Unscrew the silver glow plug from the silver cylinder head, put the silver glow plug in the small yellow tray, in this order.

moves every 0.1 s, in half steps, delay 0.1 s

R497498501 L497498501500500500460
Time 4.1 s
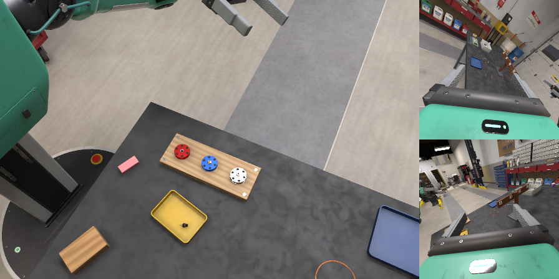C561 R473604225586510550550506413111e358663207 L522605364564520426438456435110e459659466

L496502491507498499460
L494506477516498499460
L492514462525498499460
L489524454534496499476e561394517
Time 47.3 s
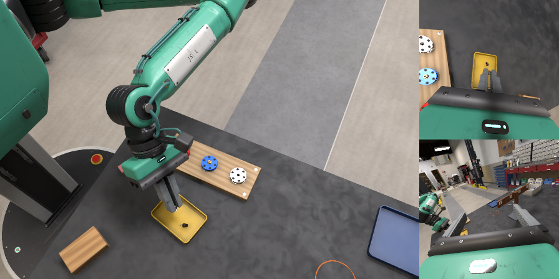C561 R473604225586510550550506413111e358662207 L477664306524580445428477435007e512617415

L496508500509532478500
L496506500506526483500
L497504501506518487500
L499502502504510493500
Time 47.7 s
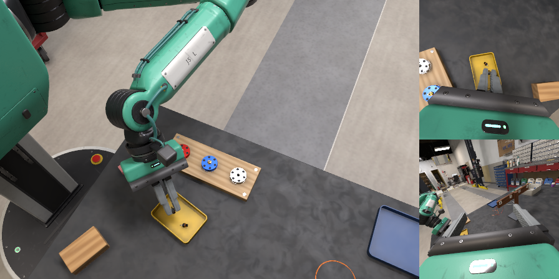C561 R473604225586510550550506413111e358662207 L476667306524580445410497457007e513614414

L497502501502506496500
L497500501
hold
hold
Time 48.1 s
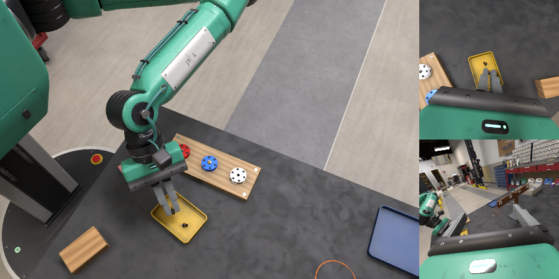C561 R473604225586510550550506413111e358662207 L476667305524580445408500460007e513614414

L498504504
L500512504
L499516506
L500518504
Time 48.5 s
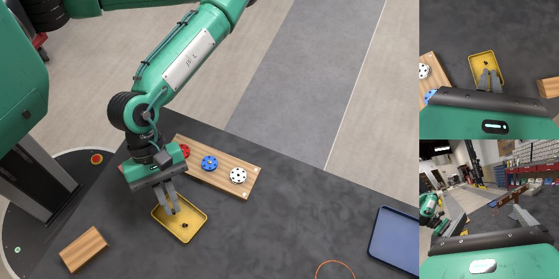C561 R473604225586510550550506413111e358662207 L476669306524580445408500460007e512615415

L498518504
L499514502
L499510502
hold
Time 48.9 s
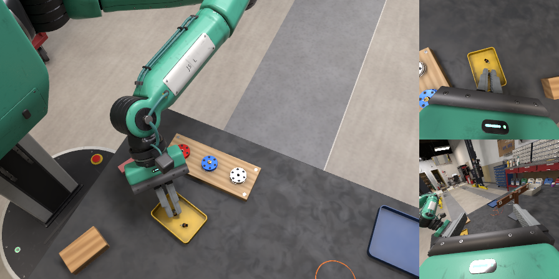C561 R473604225586510550550506413111e358662207 L476673306524580445408500460007e512618415

L499500502
hold
hold
L499500502501500498515
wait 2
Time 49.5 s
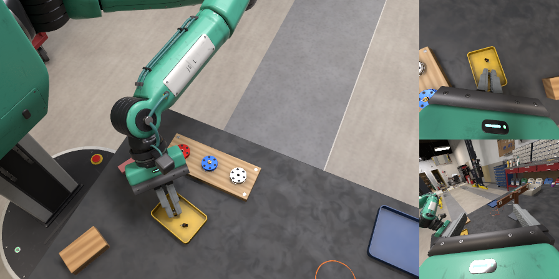C561 R473604225586510550550506413111e358662207 L476673306524580445408500460013e512618415

hold
L497492501e503490499
L497480501e504480500
L497464501
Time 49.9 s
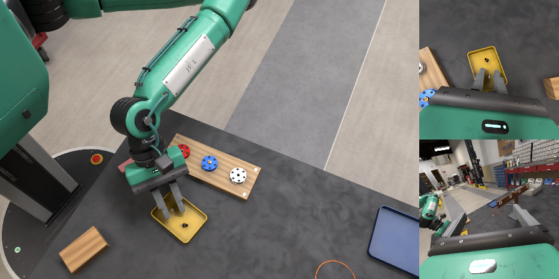C561 R473604225586510550550506413111e358662207 L476672306524580445408500460022e512616414

L499444502
L499430502
L497422501
L497428501
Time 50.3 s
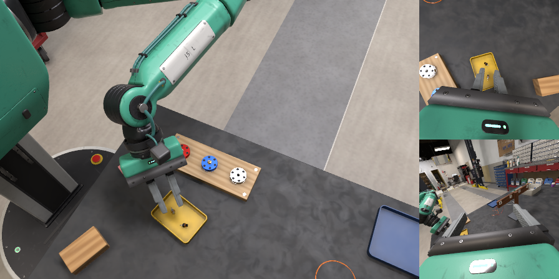C561 R473604225586510550550506413111e358662207 L476662306524580445408500460022e513609414

L497440501
L499456502
L499472502
L499484502
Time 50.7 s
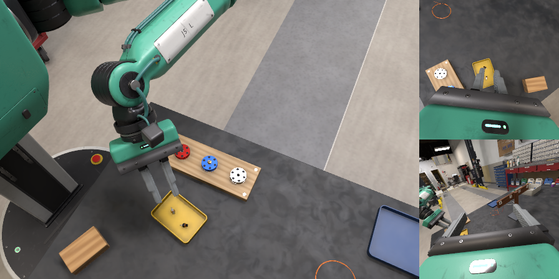C561 R473604225586510550550506413111e358662207 L476648306524580445408501460022e513601415

hold
hold
hold
hold
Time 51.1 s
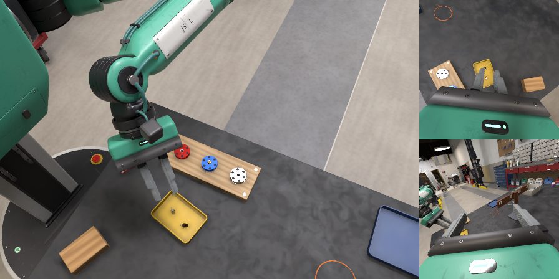C561 R473604225586510550550506413111e358662207 L476647306524580445408501460022e513600415

hold
hold
hold
hold
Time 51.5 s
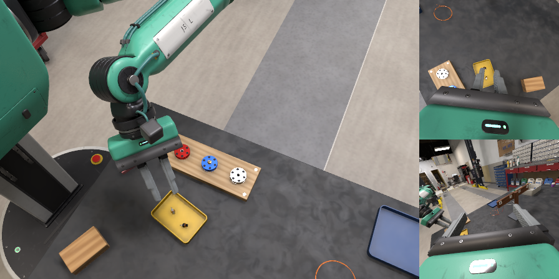C561 R473604225586510550550506413111e358662207 L476647306524580445408501460022e513600415

hold
hold
hold
hold
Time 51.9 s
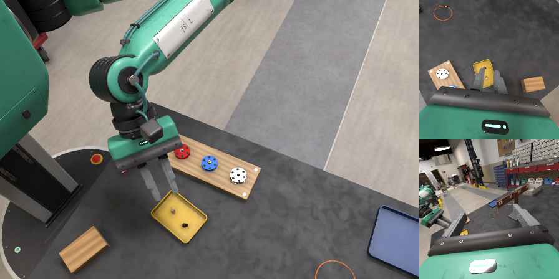C561 R473604225586510550550506413111e358662207 L476647306524580445408501460022e513600415

done
